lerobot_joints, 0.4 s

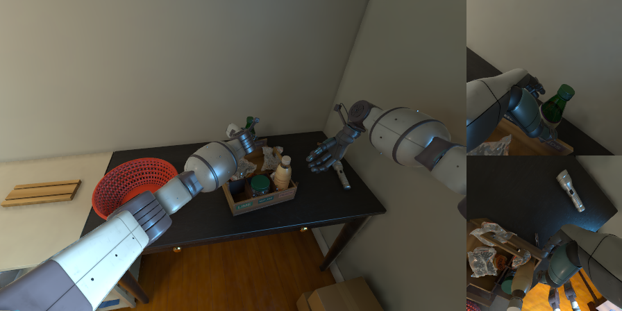R joints 82 33 -78 50 102 -86 78, 802 -219 937, -39 80 -46, 19 -42 -89, 36, tips 21 30 153, 30 86 155, 6 86 155. L joints 60 11 -50 59 -13 -52 133, 998 72 909, 70 -39 -60, -48 -88 1, 92, tips 21 -2 153, 30 -114 155, 5 -114 155. Torso joints 547. Base. Head 8 42. Camera 140 12 1533, 74 10 -67, 14 -99 0
{"right_j1.pos": 82.2, "right_j2.pos": 33.2, "right_j3.pos": -78.0, "right_j4.pos": 50.2, "right_j5.pos": 101.8, "right_j6.pos": -85.8, "right_j7.pos": 77.9, "right_grip.pos": 30, "right_thumb_x.pos": 21.0, "right_thumb_y.pos": 30.0, "right_thumb_z.pos": 153.2, "right_index_x.pos": 29.8, "right_index_y.pos": 85.7, "right_index_z.pos": 154.6, "right_middle_x.pos": 5.8, "right_middle_y.pos": 86.0, "right_middle_z.pos": 154.8, "left_j1.pos": 60.0, "left_j2.pos": 11.3, "left_j3.pos": -49.6, "left_j4.pos": 58.5, "left_j5.pos": -12.6, "left_j6.pos": -52.3, "left_j7.pos": 132.6, "left_grip.pos": 77, "left_thumb_x.pos": 21.1, "left_thumb_y.pos": -1.7, "left_thumb_z.pos": 153.1, "left_index_x.pos": 30.2, "left_index_y.pos": -114.1, "left_index_z.pos": 154.7, "left_middle_x.pos": 5.4, "left_middle_y.pos": -114.3, "left_middle_z.pos": 154.7, "t1.pos": 546.7, "forward.pos": 0.0, "left.pos": 0.0, "turn_left.pos": 0.0, "pan.pos": 8.0, "tilt.pos": 41.9}

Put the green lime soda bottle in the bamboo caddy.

{"right_j1.pos": 82.2, "right_j2.pos": 33.3, "right_j3.pos": -78.0, "right_j4.pos": 50.4, "right_j5.pos": 101.8, "right_j6.pos": -85.7, "right_j7.pos": 78.0, "right_grip.pos": 30, "right_thumb_x.pos": 20.9, "right_thumb_y.pos": 30.2, "right_thumb_z.pos": 153.3, "right_index_x.pos": 29.8, "right_index_y.pos": 85.9, "right_index_z.pos": 154.6, "right_middle_x.pos": 5.8, "right_middle_y.pos": 86.5, "right_middle_z.pos": 154.5, "left_j1.pos": 61.4, "left_j2.pos": 8.6, "left_j3.pos": -49.6, "left_j4.pos": 52.1, "left_j5.pos": -14.3, "left_j6.pos": -49.2, "left_j7.pos": 134.0, "left_grip.pos": 77, "left_thumb_x.pos": 21.0, "left_thumb_y.pos": -1.8, "left_thumb_z.pos": 152.7, "left_index_x.pos": 30.3, "left_index_y.pos": -114.5, "left_index_z.pos": 154.4, "left_middle_x.pos": 5.4, "left_middle_y.pos": -114.4, "left_middle_z.pos": 154.6, "t1.pos": 546.7, "forward.pos": 0.0, "left.pos": 0.0, "turn_left.pos": 0.0, "pan.pos": 8.0, "tilt.pos": 41.9}
